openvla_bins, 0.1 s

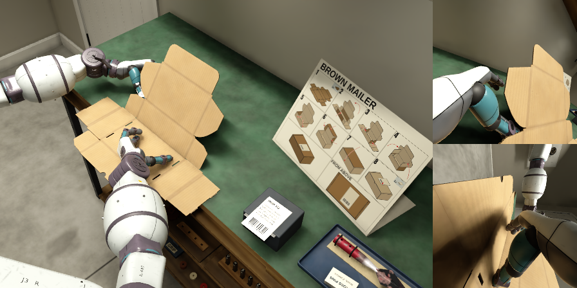R -203 12 1370, 53 -13 83, -76 -51 41, 119, tips 19 -11 151, 29 129 154, 5 130 155. L -193 -186 1504, 64 76 -12, -75 57 -33, 118, tips 25 9 152, 30 -130 154, 6 -130 155. Base. Camera 1866, -1 -68 -73

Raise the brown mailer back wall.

128 128 128 128 128 128 226 128 128 128 128 128 128 128 128 128 122 125 136 128 128 128 255 126 128 127 128 128 128 128 128 128 128 128 128
